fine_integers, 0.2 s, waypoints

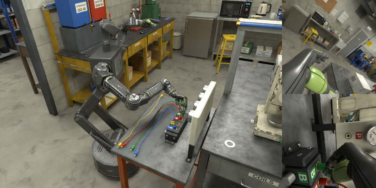R 607 -239 104, 19 -68 -71, 98 14 13, 0, tips 12 41 123, 16 59 125, 7 45 63, -10 43 56, -22 42 51. L 350 388 525, 97 -14 -21, -14 -99 1, 96, tips 15 12 123, 21 -106 124, 4 -106 125, -13 -107 122, -28 -104 102. Base. Camera 569 -1362 947, -18 82 -54, 98 20 -3
60696,-23878,10392,16379,17853,-5254,0,1234,4077,12287,1608,5890,12544,665,4470,6317,-992,4306,5610,-2203,4191,5120,34965,38830,52537,23652,-1577,19192,9600,1501,1197,12309,2111,-10564,12424,399,-10618,12530,-1256,-10691,12154,-2816,-10436,10223,0,0,0

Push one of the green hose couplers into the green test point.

60920,-23987,10568,16410,18602,-6391,0,1717,5006,11972,1837,4377,11982,657,4466,6351,-998,4316,5575,-2168,4200,5136,35114,38807,52521,23680,-1584,19178,9600,1500,1195,12310,2112,-10563,12425,399,-10616,12531,-1257,-10692,12153,-2816,-10435,10223,41,72,7
